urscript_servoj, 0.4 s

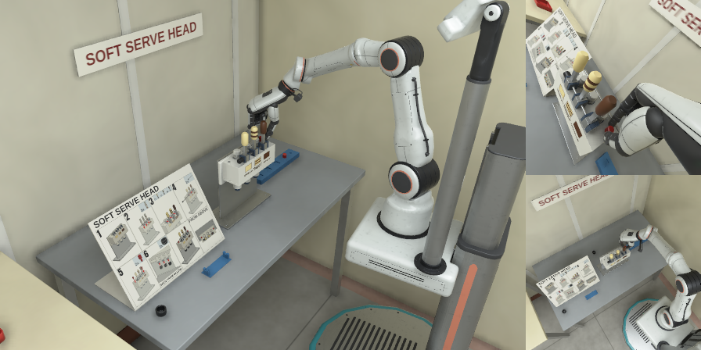R joints 21 13 104 30 50 -89, 644 -96 286, 4 1 -100, 89 46 3, 2, tips 22 50 176, 22 82 178, 9 65 89, -15 61 80, -31 59 72. Torso joints 529. Base. Camera -150 1302 1128, 41 -74 -53, -87 -50 1
servoj([0.3643, 0.2246, 1.8206, 0.5222, 0.8718, -1.5526])
rq_move(251)
set_thumb([0.022, 0.050, 0.176])
set_index([0.022, 0.082, 0.178])
set_middle([0.009, 0.065, 0.089])
set_ring([-0.015, 0.061, 0.080])
set_little([-0.031, 0.059, 0.072])
set_torso([0.529])
set_base([0.000, 0.000, 0.0000])

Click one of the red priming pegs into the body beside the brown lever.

servoj([0.3656, 0.2201, 1.8226, 0.5230, 0.8772, -1.5564])
rq_move(255)
set_thumb([0.024, 0.069, 0.169])
set_index([0.025, 0.064, 0.171])
set_middle([0.009, 0.064, 0.089])
set_ring([-0.015, 0.060, 0.080])
set_little([-0.030, 0.059, 0.073])
